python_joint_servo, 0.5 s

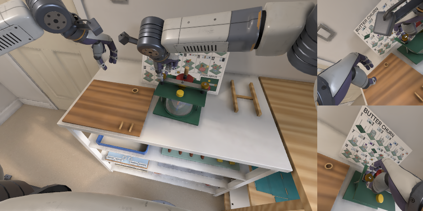R joints 110 0 -105 86 74 -81 100, 564 96 176, 0 0 -100, 98 -20 0, 19, tips 10 30 124, 26 63 125, 6 66 125, -10 42 56, -22 42 51. L joints 103 71 -86 116 80 -71 35, 526 292 231, 0 0 -100, -98 21 0, 30, tips 15 -24 124, 24 -69 125, 6 -70 126, -10 -40 66, -21 -39 59. Torso joints 644. Base. Head 12 51. Camera 125 17 531, 62 13 -77, 21 -98 0
right.servo_j([1.922, -0.001, -1.840, 1.503, 1.295, -1.415, 1.740])
right.gripper.move(0.019)
right.move_thumb(0.010, 0.030, 0.124)
right.move_index(0.026, 0.063, 0.125)
right.move_middle(0.006, 0.066, 0.125)
right.move_ring(-0.010, 0.042, 0.056)
right.move_little(-0.022, 0.042, 0.051)
left.servo_j([1.791, 1.235, -1.505, 2.018, 1.397, -1.247, 0.617])
left.gripper.move(0.030)
left.move_thumb(0.015, -0.024, 0.124)
left.move_index(0.024, -0.069, 0.125)
left.move_middle(0.006, -0.070, 0.126)
left.move_ring(-0.010, -0.040, 0.066)
left.move_little(-0.021, -0.039, 0.059)
torso.move(0.644)
base.move(0.000, 0.000, 0.000)
head.move(0.208, 0.882)

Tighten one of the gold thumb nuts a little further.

right.servo_j([1.922, 0.002, -1.839, 1.504, 1.299, -1.417, 1.740])
right.gripper.move(0.045)
right.move_thumb(0.014, 0.016, 0.124)
right.move_index(0.024, 0.076, 0.125)
right.move_middle(0.006, 0.076, 0.125)
right.move_ring(-0.010, 0.041, 0.062)
right.move_little(-0.021, 0.040, 0.055)
left.gripper.move(0.031)
left.move_thumb(0.015, -0.025, 0.124)
left.move_index(0.024, -0.070, 0.125)
left.move_middle(0.006, -0.070, 0.125)
left.move_ring(-0.009, -0.040, 0.065)
